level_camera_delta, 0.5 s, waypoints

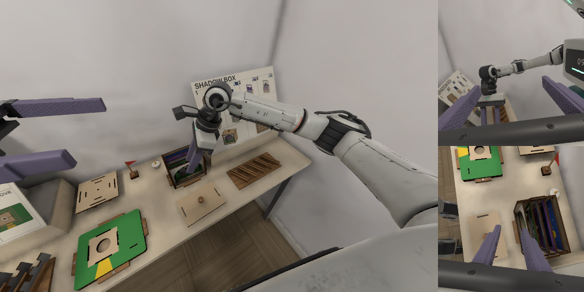R -100 400 321, -39 92 -8, -20 0 98, 42. L -203 130 175, 96 7 27, 28 -2 -96, 128. Base. Camera 557, 0 70 72, 100 0 0

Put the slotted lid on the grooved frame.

R519520463500541500500 L500500500500500500500
